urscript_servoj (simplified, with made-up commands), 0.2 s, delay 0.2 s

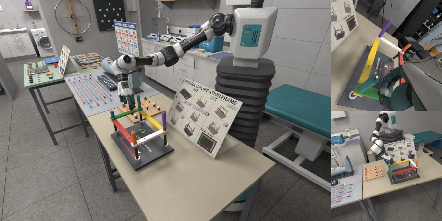R joints 30 51 60 77 -85 -67, 459 -547 975, 0 0 -100, 71 71 0, 15, tips 16 31 124, 24 61 125, 6 62 125, -10 43 56, -22 41 51. Torso joints 449. Base. Camera 1176 9 1466, -77 -37 -52, -41 91 -4
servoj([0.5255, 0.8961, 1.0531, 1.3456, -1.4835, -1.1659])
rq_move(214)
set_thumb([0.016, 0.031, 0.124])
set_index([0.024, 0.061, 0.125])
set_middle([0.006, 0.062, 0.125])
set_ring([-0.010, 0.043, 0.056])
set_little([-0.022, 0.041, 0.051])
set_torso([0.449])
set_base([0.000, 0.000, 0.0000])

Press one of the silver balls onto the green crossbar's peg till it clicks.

servoj([0.5233, 0.8852, 1.0340, 1.3386, -1.4716, -1.1840])
rq_move(253)
set_thumb([0.017, 0.044, 0.120])
set_index([0.023, 0.055, 0.124])
set_middle([0.006, 0.056, 0.122])
set_ring([-0.011, 0.043, 0.056])
set_little([-0.021, 0.041, 0.051])
set_base([0.000, 0.000, 0.0004])
